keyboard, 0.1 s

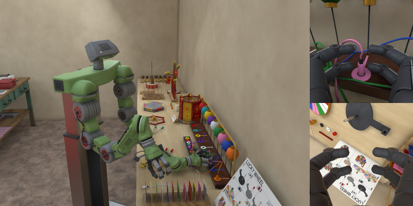R 31 724 1028, 39 85 -35, -34 48 81, 37, tips 19 -27 130, 18 26 131, -18 27 130, -18 -26 130. L 363 953 1577, 95 -2 31, 32 4 -95, 21, tips 19 18 131, 18 -19 131, -18 -22 131, -18 19 131. Base. Camera 1019, 0 34 94, 100 0 0

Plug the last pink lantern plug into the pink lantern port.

L> a11 r1 s3 x1
